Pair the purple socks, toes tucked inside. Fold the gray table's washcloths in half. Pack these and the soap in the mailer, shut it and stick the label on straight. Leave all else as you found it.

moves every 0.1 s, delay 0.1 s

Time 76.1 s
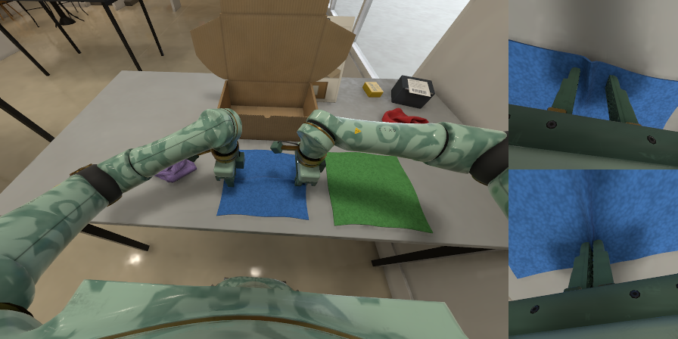C556 R531616312500600500506500600003e599551287 L478616315500600500507500600034e414577289 E503556

hold
L500502500500500500497
hold
L499503500
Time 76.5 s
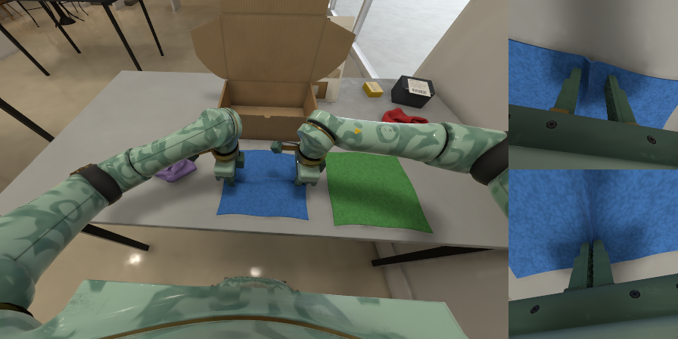C556 R531616311500600500506500600003e599551287 L478616316500600500507500600031e414577289 E503556

hold
L500503499500500500496
hold
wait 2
L500503500500500500496
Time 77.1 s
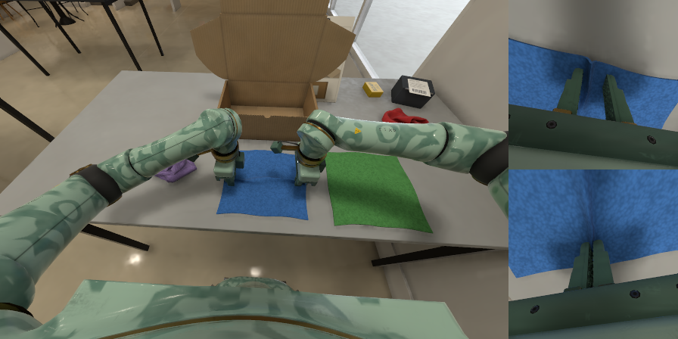C556 R531616311500600500506500600003e599551287 L478616316500600500507500600027e413577289 E503556

hold
hold
hold
L499503499499500500497
hold
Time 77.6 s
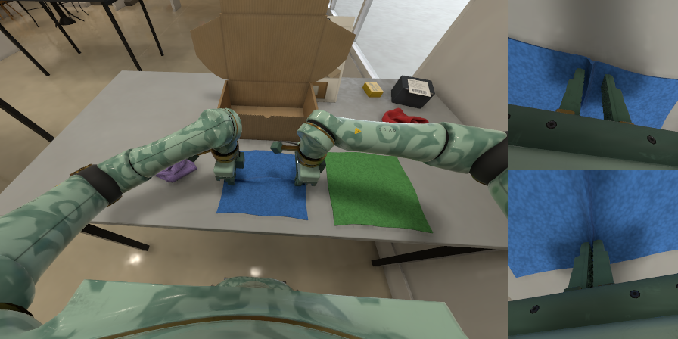C556 R531616312500600500506500600003e599551287 L478616316500600500507500600023e413577289 E503556

hold
hold
L500503500500500500496
hold
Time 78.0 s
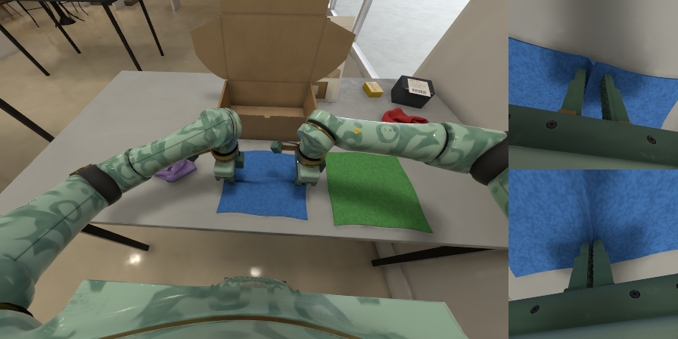C556 R531616311500600500506500600003e599551287 L478616316500600500507500600017e413577289 E503556

hold
hold
L500503499500499500496
hold
hold
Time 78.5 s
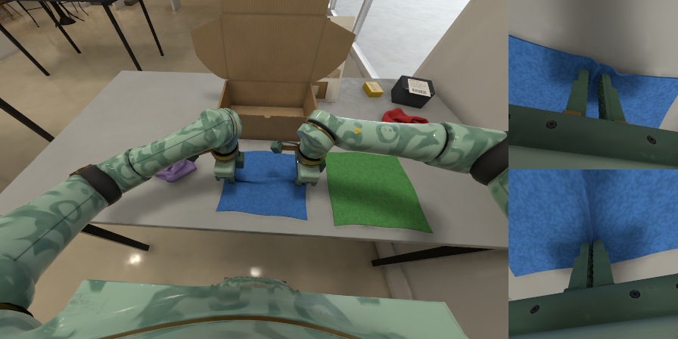C556 R531616311500600500506500600003e599551287 L478616316500600500506500600014e413577289 E503556

hold
L499503500499500500496
hold
hold
hold
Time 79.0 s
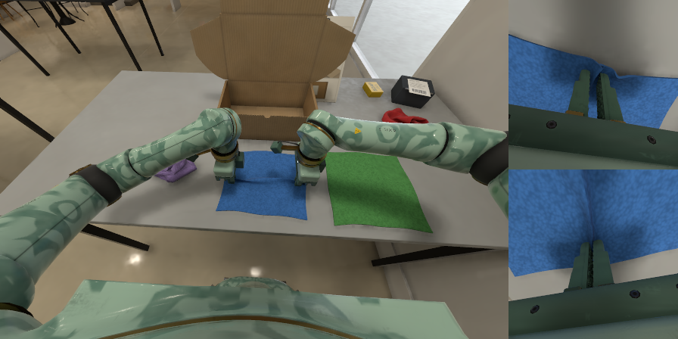C556 R531616312500600500506500600003e599551287 L478616316500600500506500600011e413577289 E503556

L500503500500500500497
hold
hold
hold
L499503500500500501497
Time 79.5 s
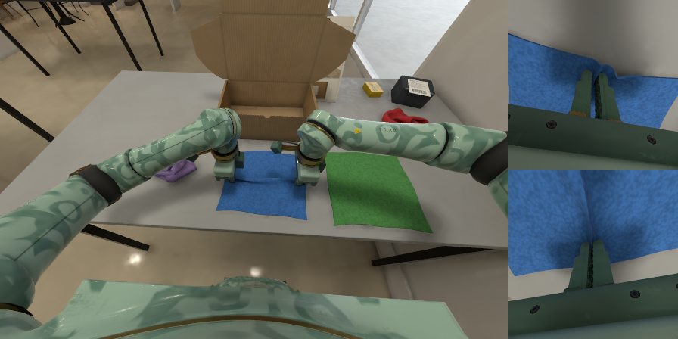C556 R531616312500600500506500600003e599551287 L478616316501600500506500600007e413577289 E503556

hold
hold
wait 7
R500497501 L499498500
R500491502 L499493501
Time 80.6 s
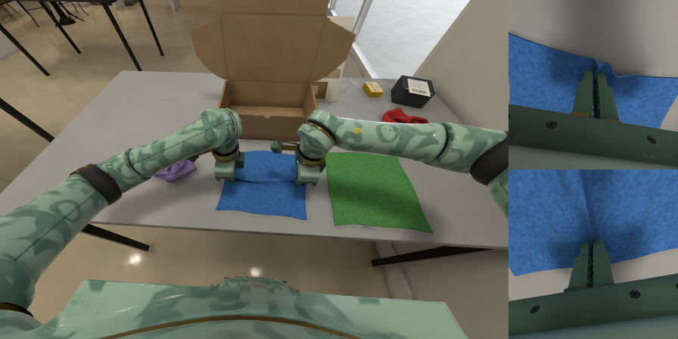C556 R531616311500600500506500600003e599551287 L478615315500600500506500600004e413577289 E503556

R500486504 L499488503
R500483504 L500484503
R501482505 L500482505
R501481507 L500482506
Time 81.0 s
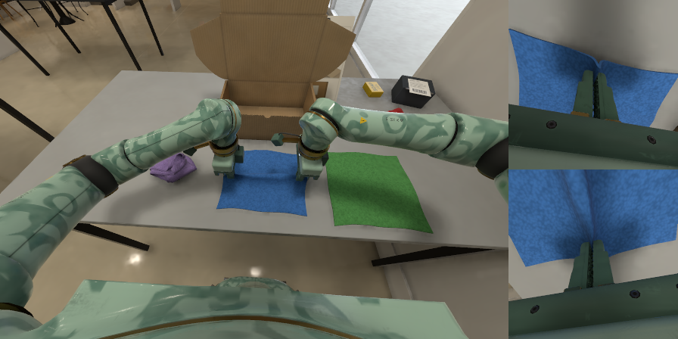C556 R531609313500600500506500600003e599547288 L478610317500600500506500600004e413573292 E503556

R500481508 L501481508
R500480509 L501479509
R501479511 L501479511e504486508
R501479512 L501479512
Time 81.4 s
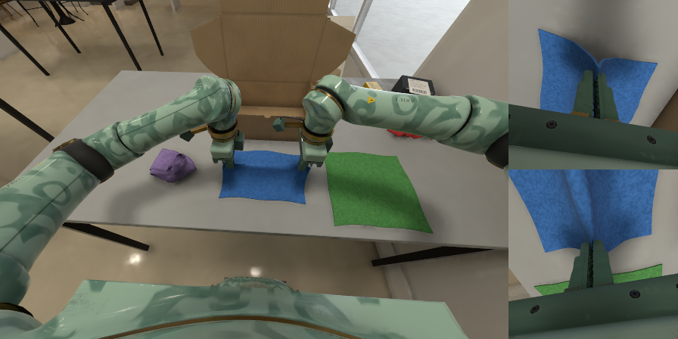C556 R532601317500600500506500600003e598542289 L478601321500600500506500600004e413565296 E503556

R501480513 L501481513
R501481513 L501481514
R501482514 L501482515
R501483515 L501484515
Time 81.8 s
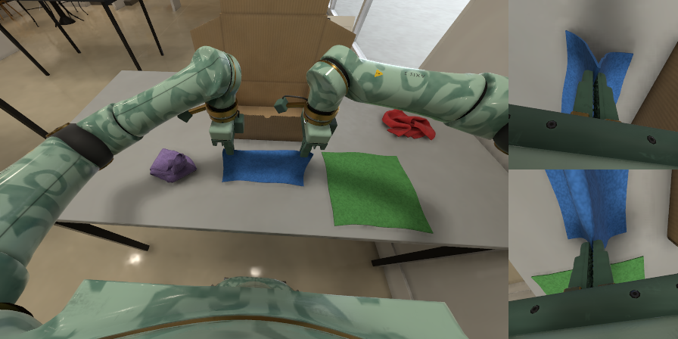C556 R532592323500600500506500600003e597536290 L479592327500600500506500600004e415559299 E503556

R501485515 L501485515
R501486515 L501486515
R501488514 L501488514
R500489514 L501490514e505488504
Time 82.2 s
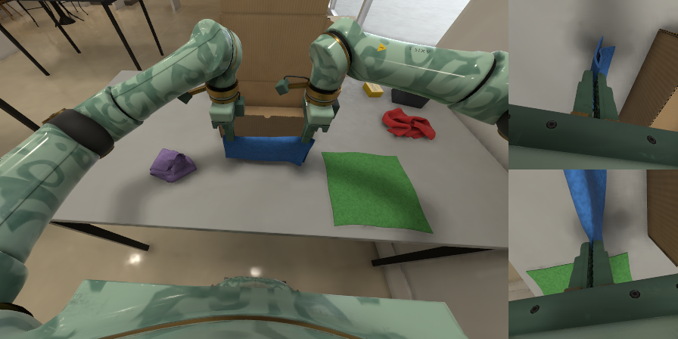C556 R532586330500600500506500600003e594532292 L479586334500600500506500600004e418553302 E503556

R500491512 L500491513
R501492510 L500492510
L501495505
hold
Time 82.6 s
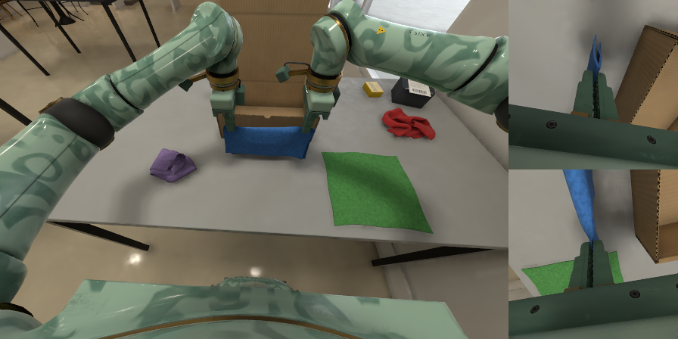C556 R533582336500600500506500600003e591529293 L479583339500600500506500600004e420549303 E503556

R500500500
hold
hold
R500503496501500501500 L499503497501500500500
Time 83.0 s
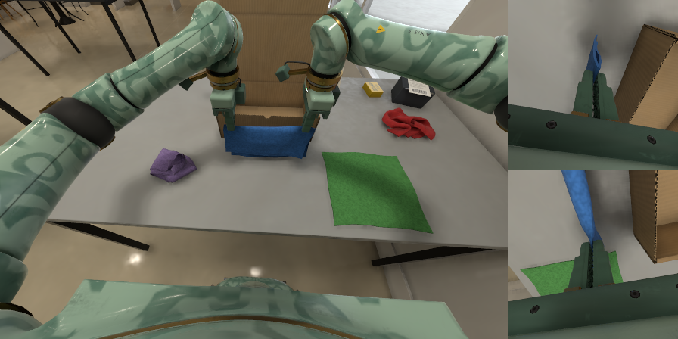C556 R533582336500600500506500600003e591529293 L480583339500600500506500600004e421548303 E503556

R499507494502500501500 L499507494502500499500
R499509492503500500500 L500509492503500499500
R499510492504499500500 L500510491503500500500
R500510490504500500500 L499510489504500500500
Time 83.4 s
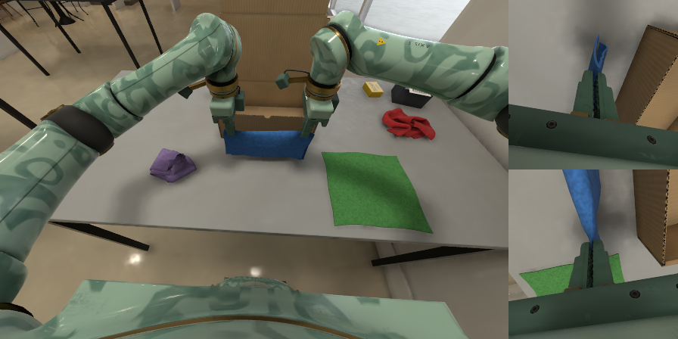C556 R532586333500600504506496600003e593531292 L479586337501600504506496600004e419551302 E503556

R499511488505500500500 L499510488505500500500
R499511487506500499500 L499511486505500500500
R499511486506500499500 L499511485505500499500
R499511485506500500500 L499512485506500499500
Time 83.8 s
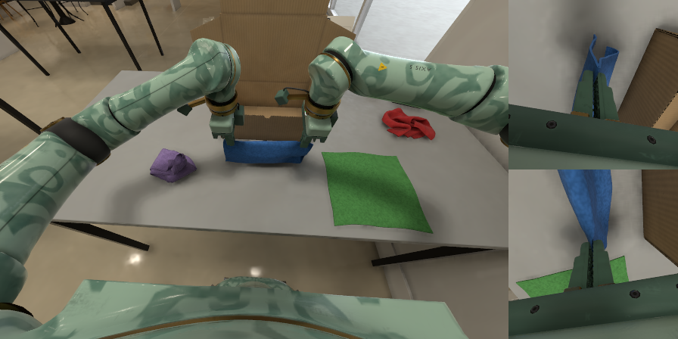C556 R532591328500599512506488599003e597534290 L479591331501599511506489599004e415556300 E503556

R499512485506500500500 L499512485506500500500
R499513484506500499500 L499512484506500500500e494516492
R499513484507500499500 L499513484507500500500
R499513485508500500500 L499513485507500500500
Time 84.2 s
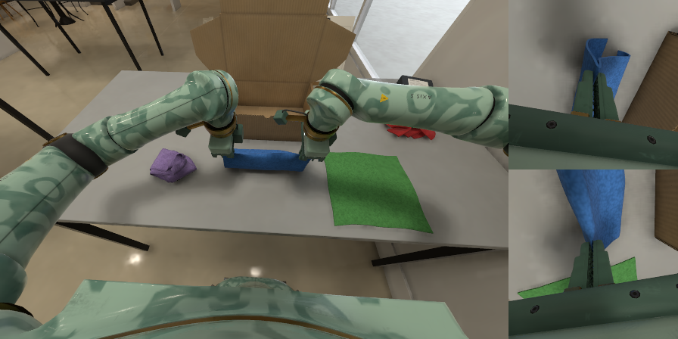C556 R532596321501598521506479598003e600538288 L479596325502598520506480598004e411562296 E503556

R499514486508500500500 L499513486507500499500
R499514486507500499500 L499514486508500499500
R499513486507500499500 L499514486508500500500
R499512487508500500500 L499512486507500500500
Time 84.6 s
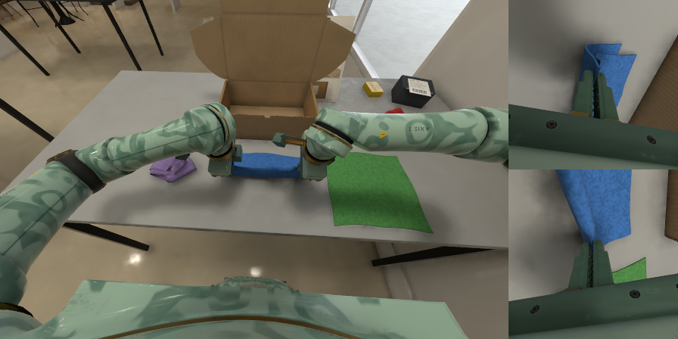C556 R531602315501595532505468595003e602542287 L478603318502595532506468595004e409569292 E503556

R499512487508500500500e499502500 L499512487507500500500
R498512487508500499500e495496504 L499511488508500499500
R497510488508500499500e487477511 L499510488508500499500
R497509489508500500500e476456518 L499510489508500500500
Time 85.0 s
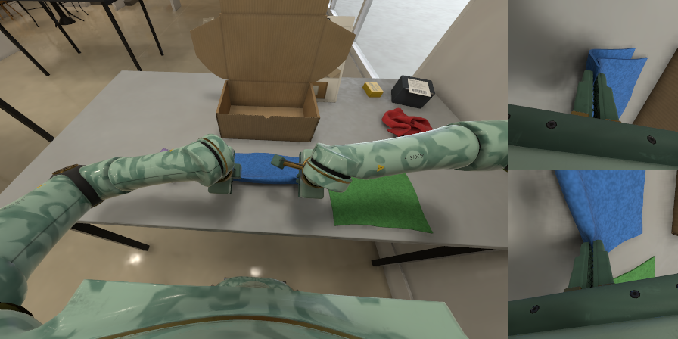C556 R530608309502590543505457590003e601543287 L478608313503591542505458590004e407576287 E503556

R497508490507500500500e461442521 L499509490507500500500
R495507490505499500500e444439519 L499507491506500499500
R500506492504500499500e437443512 L499506493505500499500
R505503496e458465503 L500503495503500500500
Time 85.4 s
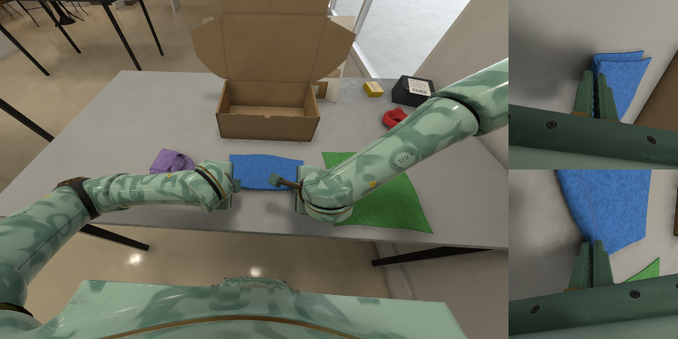C556 R529612305501585552504448585003e584520295 L478612309504586551505449586004e406580283 E503556

L501500498
R501500499500501500500
hold
hold
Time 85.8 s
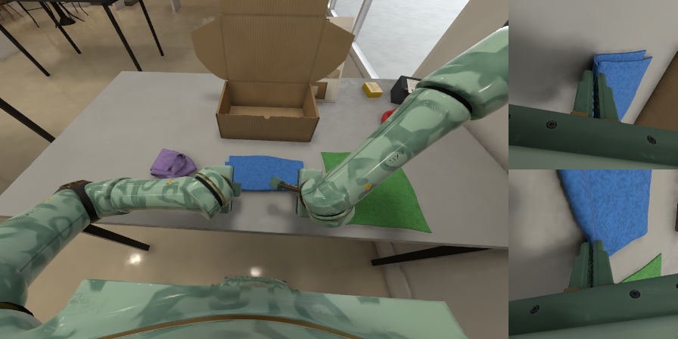C556 R530613305503585553505447585003e573512296 L478613308503585552505447585004e405582281 E503556

hold
hold
R501499499501500500512e495497500 L500499499501500500512
R501498498501500500518e493493500 L500498498501500500517
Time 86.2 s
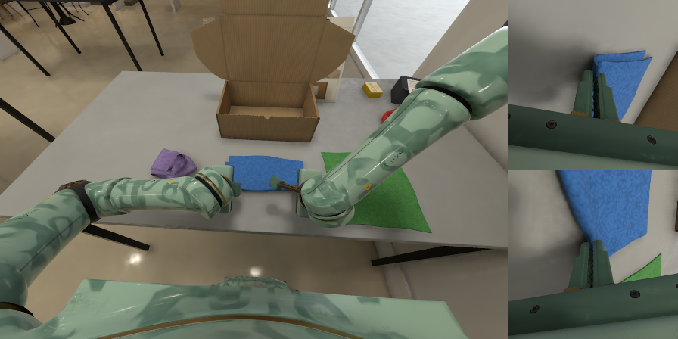C556 R531613305503585553505447585003e573512296 L478613308503585553505447585004e406582281 E503556

R501496495499500500500e494493498 L500497495499500500500
R500495491498500500500e500493499 L500494492498500500500
R499492489497500500500 L500492489497499500500
R499491489497500500503 L499491490497499501504
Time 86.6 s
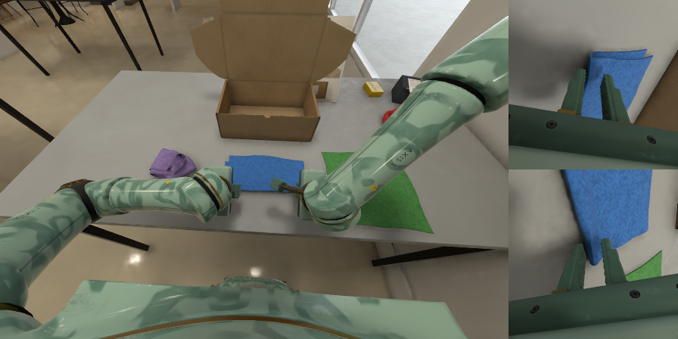C556 R531610302503586551505449586021e571508295 L478610305503586551505449586021e406581282 E503556

R499490492496500500500 L499489492496500501500
R500490494495500500503 L500490494495501500500e501485510
R500489497493500500500 L500489497493500500500e499477515
R501488499491500500500 L500488499491500501505e499472518
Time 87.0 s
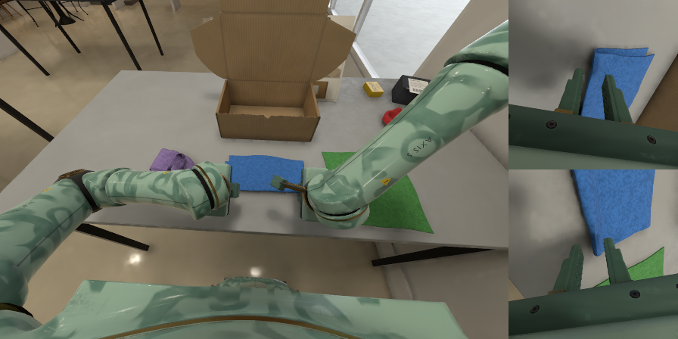C556 R531606299503589545505455589027e574504293 L478606302503589545505455589025e407578286 E503556

R501488502491500501500 L500489501490500501500e500475515
R500487503491500501505 L500488502490500501500e500481511
R500487503490500501500e517494490 L500487503491500501500
R500487504490500500500e520498492 L500487504491500500505
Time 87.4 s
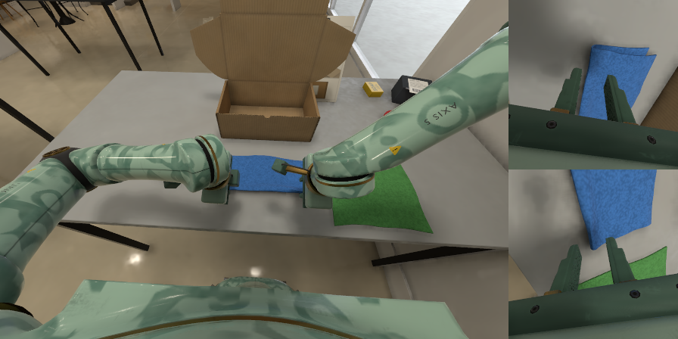C556 R531601300502595532506468594032e580498289 L478601303502595532505468595030e407568292 E503556

R501489504491500500500e515501494 L501488505490500500500
R501490505491500501505e510498494 L500489505490500501503
R501490506492500501500 L500490505492500501500
R501491506493500500503 L500492506493500501500
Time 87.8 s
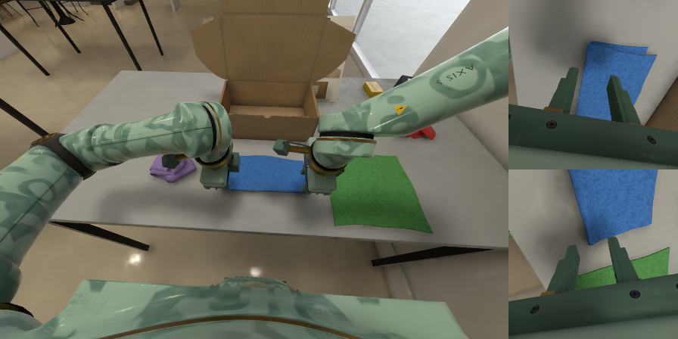C556 R531596302501598518506482598037e587498286 L478596305501598518505482598038e408562295 E503556

R500493506493500500500 L501493507494500500500
R500493508494500500500 L501493508494500500505
R501494508494500500500 L501493508494500500500
R501494508494500501505 L501494508495500500500
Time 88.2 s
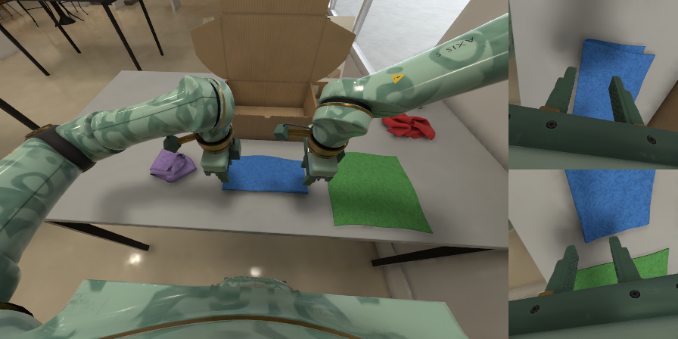C556 R531593305501600508506492599040e589497285 L478593309501600508505492600043e409558297 E503556

R501495509495500501500 L500495509495500500500
R501496509496500500500 L500496509495500500500
R500497505497500500500 L500497505
L500499501500500500503
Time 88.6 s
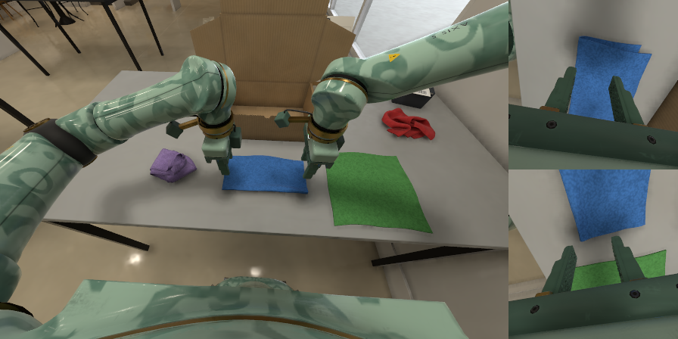C556 R531591309500600501506499600045e589498285 L478591313501600500505500600043e410556298 E503556

hold
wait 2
L500499499
hold
hold
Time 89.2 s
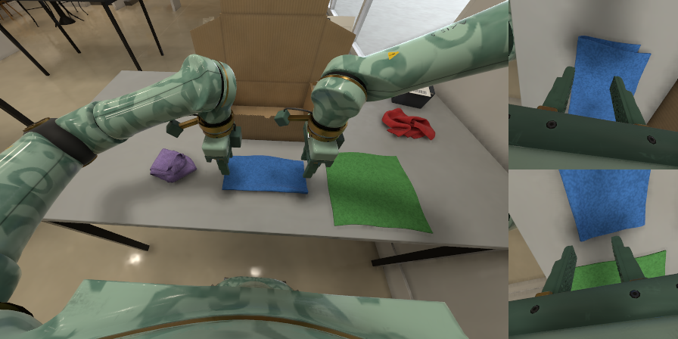C556 R531591309500600500506500600045e589499285 L478591313501600500505500600046e410555299 E503556

hold
B500497500
B500490500
B500480499
B500469499
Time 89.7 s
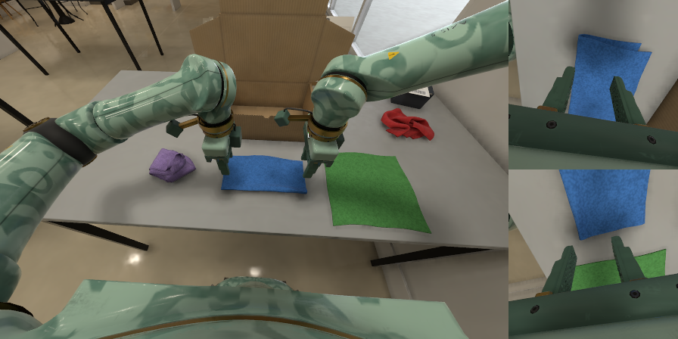C556 R531591309500600500506500600045e590499285 L478591313501600500505500600046e411555299 E503556

B500459499
B499452498
B499447498
B500444498
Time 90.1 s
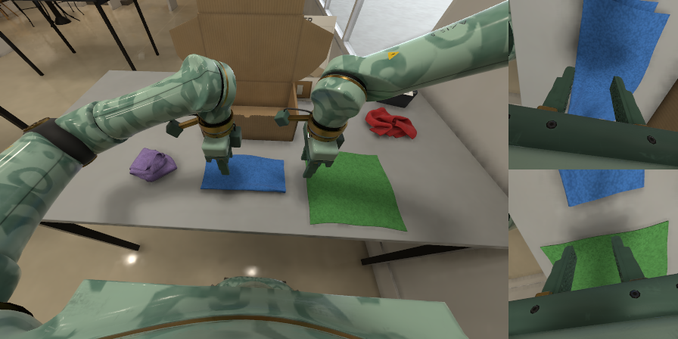C556 R531591309500600500506500600045e589499285 L478591313501600500505500600046e410555298 E503556

B500443498
B500445498
B500448498
B500454499
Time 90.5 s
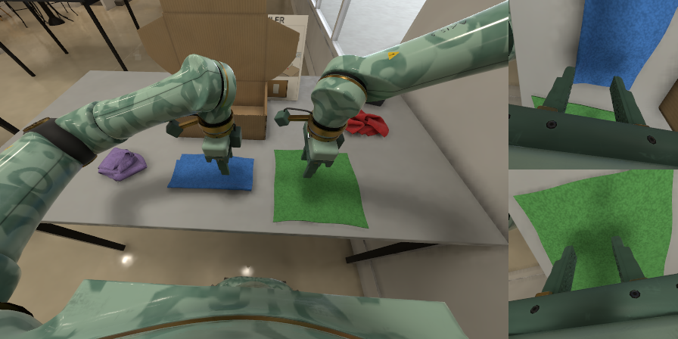C556 R531591309500600500506500600045e589499285 L478591313500600500505500600046e410555299 E503556

B499462499
B499471499
B500481499
hold
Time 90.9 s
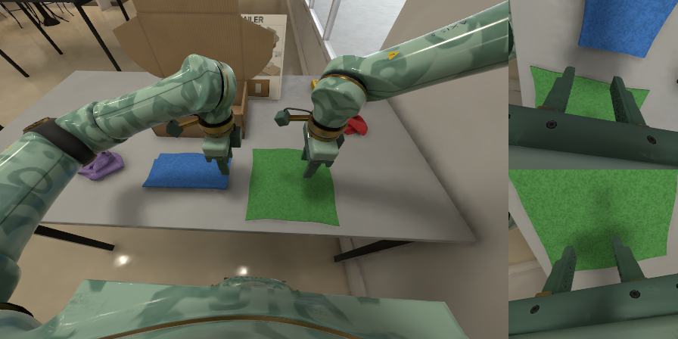C556 R531591309499600500506500600045e589499285 L478591313500600500505500600046e409555299 E503556

hold
hold
hold
hold
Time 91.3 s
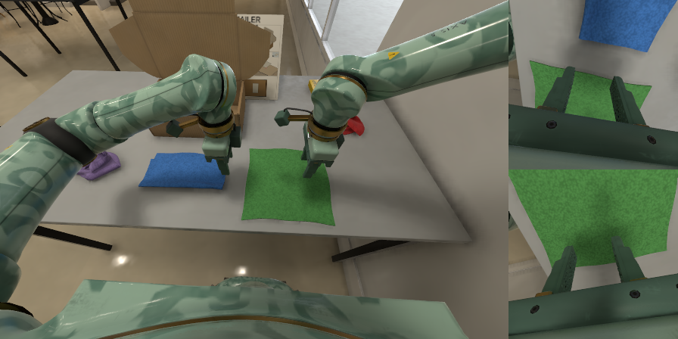C556 R531591309500600500506500600045e590499285 L478591313501600500505500600046e410555299 E503556

hold
hold
hold
hold
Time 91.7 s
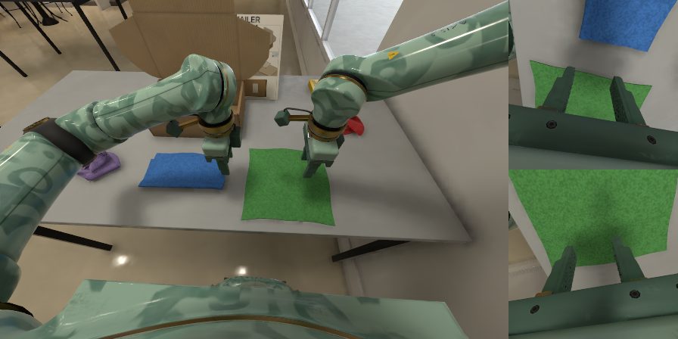C556 R531591309500600500506500600045e589499285 L478591313501600500505500600046e410555299 E503556

R509507500 L510506500
R519514502e516513498 L520514501500500500497
R525521503500499500500e524523498 L526521502
R526526503500499500497e524527498 L527526502500499500500
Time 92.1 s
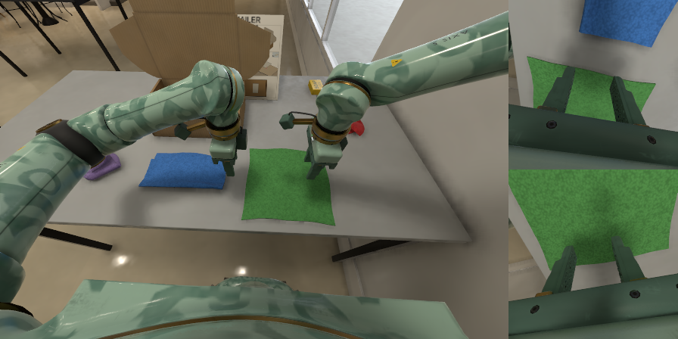C556 R535594310500600500506500600045e593501285 L483594313500600500505500600043e414558299 E503556

R523529502e520529499 L524529501e515514499
R520530501500500499500e518532499 L521530501e522526493
R516528501e514530499 L516527502e520532487
R511525501e508522500 L511525500e513525488
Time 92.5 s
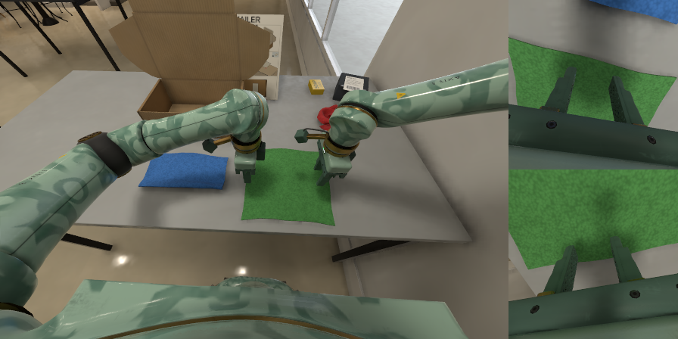C556 R545607311500600500504500600042e602514284 L493607314500600500505500600043e425567298 E503556

R505514500 L505514500
L501504499
hold
R500499500
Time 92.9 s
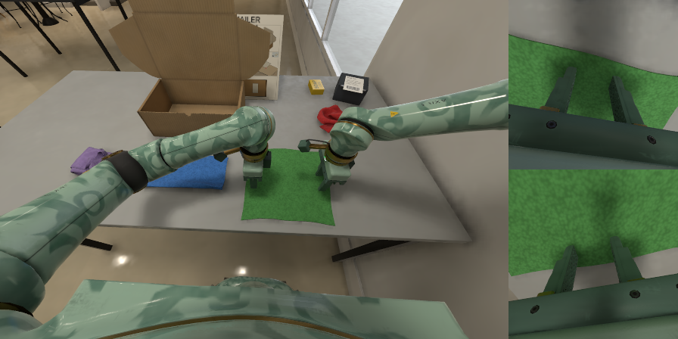C556 R548614311500600500504500600042e604521284 L496614314500600500505500600043e428574295 E503556

R500500500 L500501500
R500504500 L500504500
R500508499 L500507500
R500507499 L500507500
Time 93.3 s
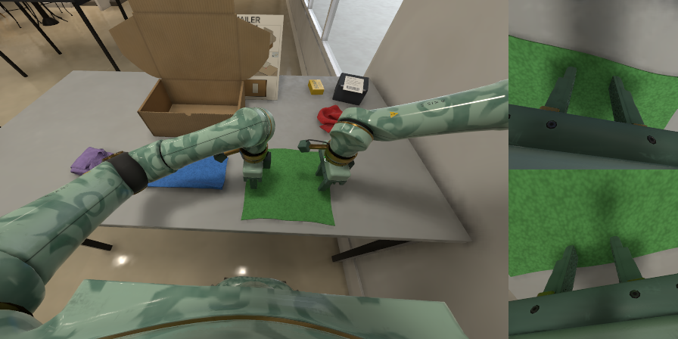C556 R548615311500600500504500600042e604521285 L496615314500600500505500600043e428574295 E503556

R500504500 L500505499
R500504500
hold
R500503500
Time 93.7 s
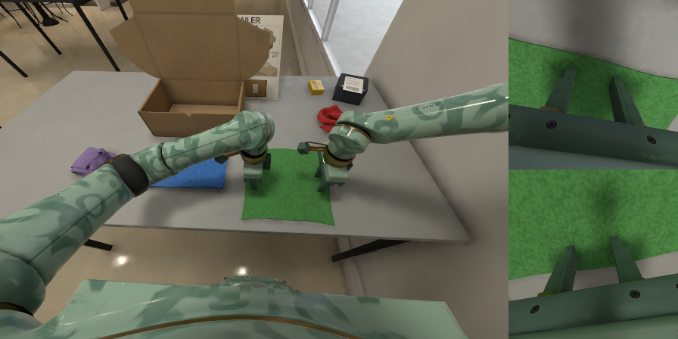C556 R548616312500600500504500600042e604522285 L496616315500600500505500600043e428575294 E503556

R500503500500500500496 L500503499500500500495
hold
R500502500 L500503500
hold
R500503500500500500496 L500502500500499500497
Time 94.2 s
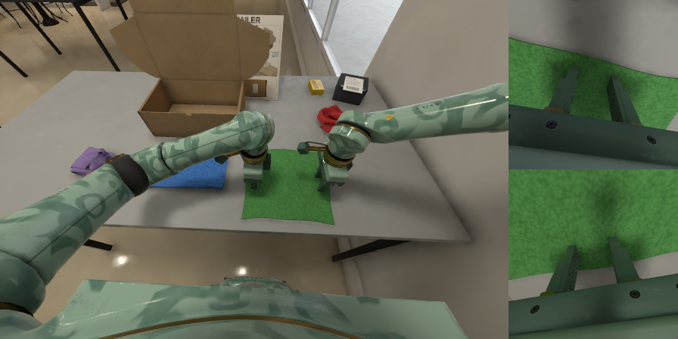C556 R548616311500600500504500600038e604522285 L496616315500600500505499600038e428575294 E503556

hold
R501502500500500500497 L499503500500500500496
hold
R500503500501500500496 L500503500499500500496
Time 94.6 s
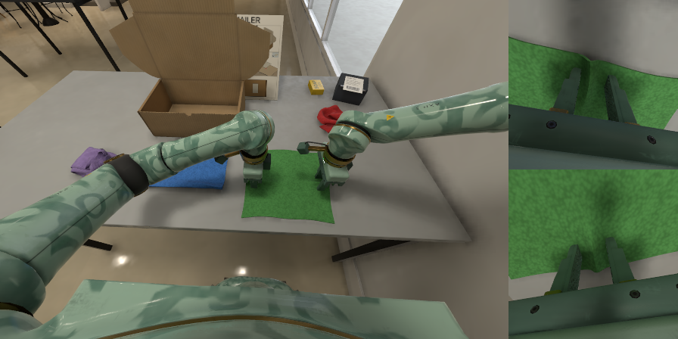C556 R548616311500600500504500600032e604522285 L496616315500600501504499600031e428575294 E503556

hold
R500503500500500500496 L500503500500500500497
hold
R501503501500500500496 L499503500500500500496
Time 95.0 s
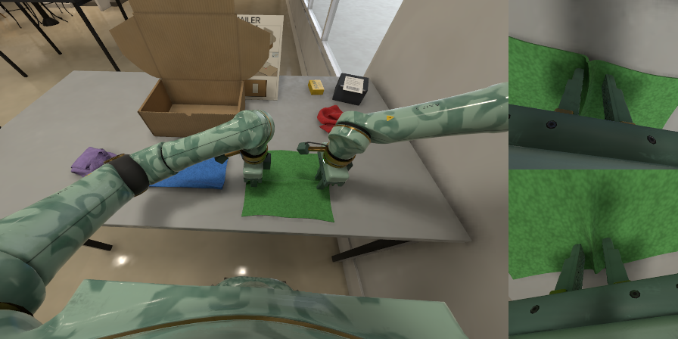C556 R548616311500600500504500600024e604522285 L496616315500600500504500600025e428575294 E503556

hold
R501503500500501500497 L500503500500500501496
hold
R500503500500500500495 L500503500500500500496
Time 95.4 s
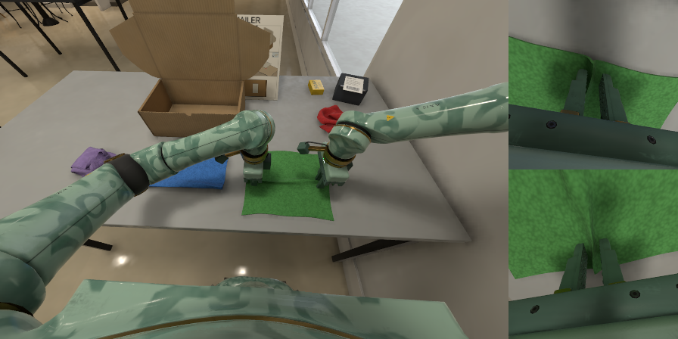C556 R548616312500600500504500600018e604522285 L496616315500600501505499600017e429575294 E503556

hold
R500503501500500500497 L499503500499500500496
hold
R501503500500500500497 L500503501500500500497
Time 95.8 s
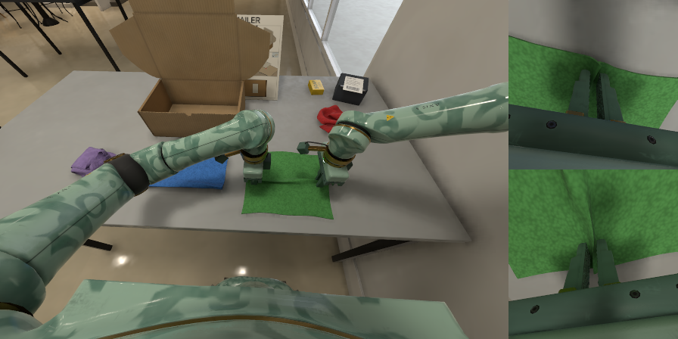C556 R548616312500600500504500600011e604522285 L496616315500600500505500600010e428575295 E503556

hold
R501503500500500500497 L499503500500500500497
hold
hold
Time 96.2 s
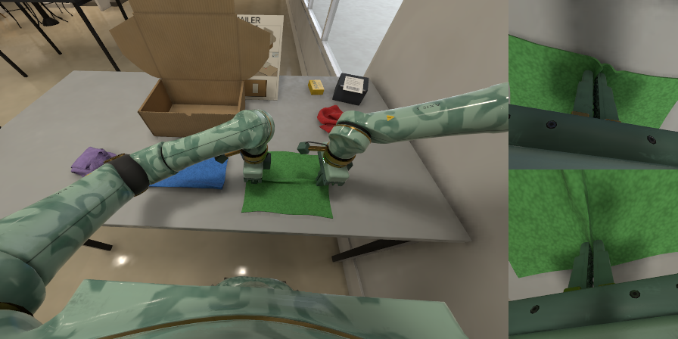C556 R548616312500600500504500600004e604522285 L496616315500600500505500600004e428575294 E503556

hold
R501503501 L499503501
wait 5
R501498501 L499499501
R501492502 L499493501
R500487503 L500488502500499501500
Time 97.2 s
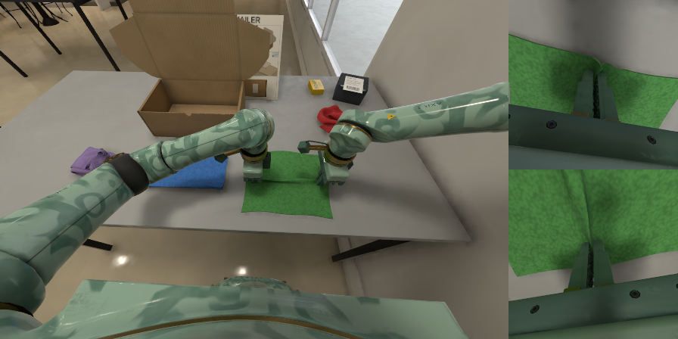C556 R548615312500600500504500600004e604522285 L496615315500600500505500600004e428575294 E503556

R500483503499500499500 L500484502
R501481505 L500482503
R500481507 L500481506
R500480508 L500480508
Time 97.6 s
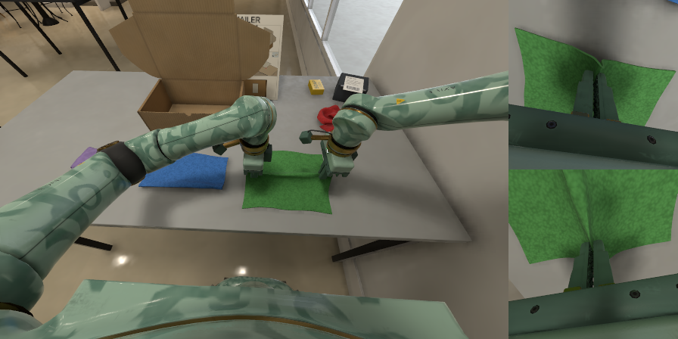C556 R549608314500600500504500600004e604518284 L496608317500600500504500600004e428569298 E503556

R500479509 L500479509
R501479510 L500479511e504486507
R501479512 L501480513
R501480513 L501480513
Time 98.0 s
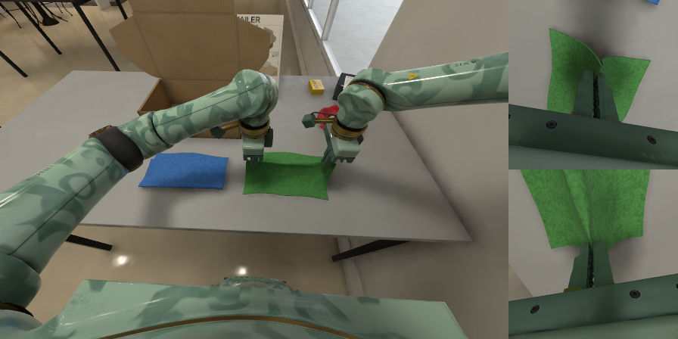C556 R549599319500600499504501600004e604513283 L496599321500600500504500600004e429562301 E503556

R500481514 L500480514
R500483514 L500483515
R501484515 L501484515
R501485516 L501485515
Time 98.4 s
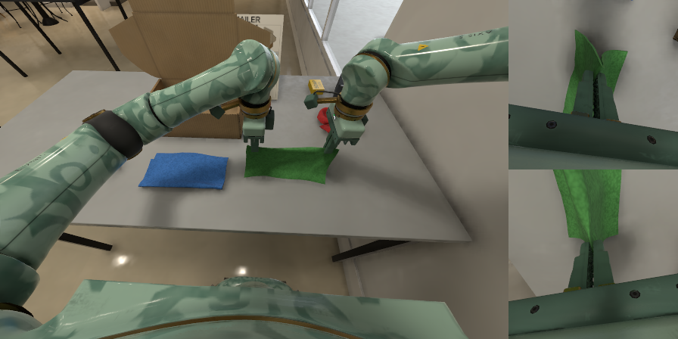C556 R549591325500600499504501600004e602510283 L497591328500600500504500600004e431555303 E503556

R501486515 L501486515
R501488515 L500488515
R501489514 L500489514
R500491512 L501491512e508497501
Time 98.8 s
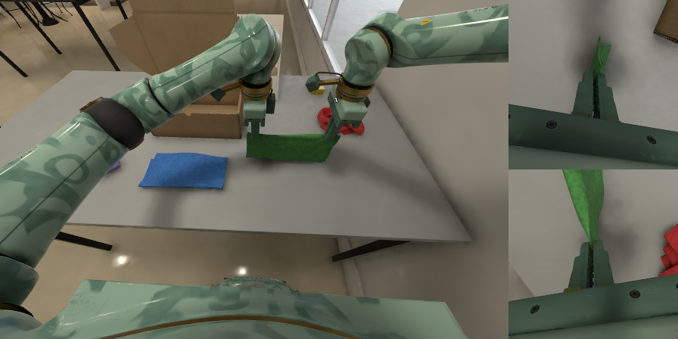C556 R549585332500600499504501600004e599508284 L497585335500600500503500600004e434550305 E503556

R500493510 L500493510
R500496506 L500497506
R500498502
hold
